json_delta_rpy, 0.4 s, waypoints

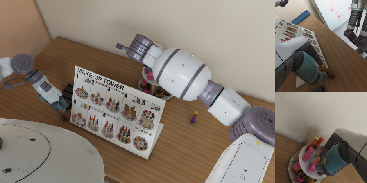R 778 61 207, 6 0 -100, 98 -16 6, 6, tips 21 38 153, 24 72 156, 9 56 78. L 453 392 94, -2 -7 -100, 8 99 -7, 12, tips 22 -36 153, 23 -82 155, 8 -55 93. Base. Camera 134 -163 923, 54 25 -80, 40 -91 -1

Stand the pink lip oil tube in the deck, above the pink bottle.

{"right": {"position": {"x": -0.1, "y": 0.1, "z": 2.2}, "grip": 0.15, "thumb": {"thumb_x": 0.4, "thumb_y": -9.3, "thumb_z": -1.0}, "index": {"index_x": -1.0, "index_y": 12.5, "index_z": -1.9}, "middle": {"middle_x": 0.0, "middle_y": 0.0, "middle_z": 2.0}}, "left": {"position": {"x": -0.6, "y": -0.7, "z": -4.5}, "rotation": {"roll": 0.1, "pitch": -0.1, "yaw": 0.0}, "grip": 0.03, "thumb": {"thumb_x": 0.1, "thumb_y": -6.4, "thumb_z": 0.0}, "index": {"index_x": 1.1, "index_y": 6.5, "index_z": 0.0}, "middle": {"middle_x": 0.0, "middle_y": -0.1, "middle_z": 0.6}}}
